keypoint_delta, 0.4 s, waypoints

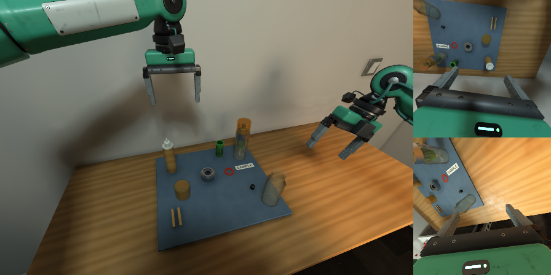R 361 325 379, -35 94 -6, 94 35 -4, 110. L -86 188 435, 0 100 0, -99 0 -17, 110. Camera 531, 0 60 80, 100 0 0

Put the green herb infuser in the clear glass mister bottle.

R336479558555546478567482527 L500500500500500500500499500
